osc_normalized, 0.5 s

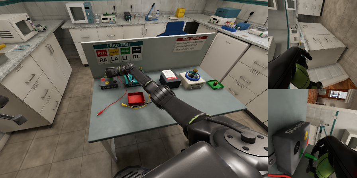R 756 -129 71, 84 10 -53, -9 99 5, 4, tips 18 32 106, 19 57 108, 6 45 65, -10 43 58, -22 41 53. L 516 375 202, 18 68 -71, -97 25 0, 47, tips 15 -4 123, 15 -89 124, 6 -43 74, -10 -40 66, -22 -39 59. Base. Camera 98 -33 557, 63 -30 -71, -42 -91 0

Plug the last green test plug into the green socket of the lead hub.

[-0.056, -0.008, -0.011, 0.000, 0.000, 0.000, 0.99, 0.000, 0.000, 0.000, 0.000, 0.000, 0.000, 0.000, 0.000, 0.000, 0.000, 0.000, 0.000, 0.000, 0.000, 0.000, 0.000, 0.000, 0.000, 0.000, 0.000, 0.000, 0.02, 0.000, 0.000, 0.000, 0.000, 0.000, 0.000, 0.000, 0.000, 0.000, 0.000, 0.000, 0.000, 0.000, 0.000, 0.000, 0.000, 0.000, 0.000]
